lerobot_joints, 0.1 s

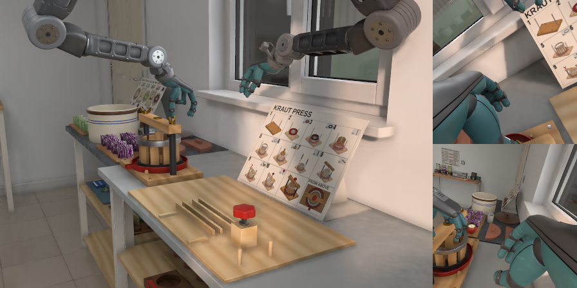R joints 0 41 -39 113 40 -32 17, 399 -67 312, -3 45 -89, 87 45 20, 20, tips 15 29 124, 23 64 125, 6 64 126, -10 40 66. L joints -1 41 -39 107 30 -43 -1, 398 154 233, 1 1 -100, -75 66 0, 55, tips 13 -9 124, 24 -79 126, 7 -79 125, -10 -40 66. Torso joints 762. Base. Camera -1045 -233 466, 96 18 -22, 18 -98 0
{"right_j1.pos": -0.5, "right_j2.pos": 40.9, "right_j3.pos": -39.3, "right_j4.pos": 113.3, "right_j5.pos": 40.5, "right_j6.pos": -32.0, "right_j7.pos": 17.4, "right_grip.pos": 21, "right_thumb_x.pos": 15.0, "right_thumb_y.pos": 29.3, "right_thumb_z.pos": 124.4, "right_index_x.pos": 23.2, "right_index_y.pos": 63.8, "right_index_z.pos": 125.4, "right_middle_x.pos": 6.1, "right_middle_y.pos": 64.4, "right_middle_z.pos": 125.5, "right_ring_x.pos": -9.9, "right_ring_y.pos": 40.2, "right_ring_z.pos": 65.9, "left_j1.pos": -0.9, "left_j2.pos": 40.6, "left_j3.pos": -38.7, "left_j4.pos": 107.2, "left_j5.pos": 29.8, "left_j6.pos": -42.7, "left_j7.pos": -0.5, "left_grip.pos": 58, "left_thumb_x.pos": 12.5, "left_thumb_y.pos": -8.8, "left_thumb_z.pos": 124.5, "left_index_x.pos": 23.8, "left_index_y.pos": -79.3, "left_index_z.pos": 125.6, "left_middle_x.pos": 6.7, "left_middle_y.pos": -79.2, "left_middle_z.pos": 125.0, "left_ring_x.pos": -9.9, "left_ring_y.pos": -40.1, "left_ring_z.pos": 65.7, "t1.pos": 761.8, "forward.pos": 0.0, "left.pos": 0.0, "turn_left.pos": 0.0}

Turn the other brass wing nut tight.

{"right_j1.pos": -0.5, "right_j2.pos": 41.0, "right_j3.pos": -39.3, "right_j4.pos": 113.3, "right_j5.pos": 40.6, "right_j6.pos": -31.9, "right_j7.pos": 17.4, "right_grip.pos": 21, "right_thumb_x.pos": 14.9, "right_thumb_y.pos": 29.0, "right_thumb_z.pos": 124.3, "right_index_x.pos": 23.5, "right_index_y.pos": 63.2, "right_index_z.pos": 125.1, "right_middle_x.pos": 6.1, "right_middle_y.pos": 64.6, "right_middle_z.pos": 125.6, "right_ring_x.pos": -9.9, "right_ring_y.pos": 40.2, "right_ring_z.pos": 66.0, "left_j1.pos": -1.1, "left_j2.pos": 39.3, "left_j3.pos": -40.5, "left_j4.pos": 108.4, "left_j5.pos": 28.2, "left_j6.pos": -43.7, "left_j7.pos": -1.0, "left_grip.pos": 52, "left_thumb_x.pos": 13.5, "left_thumb_y.pos": -15.0, "left_thumb_z.pos": 123.9, "left_index_x.pos": 23.8, "left_index_y.pos": -79.4, "left_index_z.pos": 125.6, "left_middle_x.pos": 6.7, "left_middle_y.pos": -79.3, "left_middle_z.pos": 125.0, "left_ring_x.pos": -9.9, "left_ring_y.pos": -40.2, "left_ring_z.pos": 65.6, "t1.pos": 761.8, "forward.pos": -0.2, "left.pos": -0.2, "turn_left.pos": 0.0}
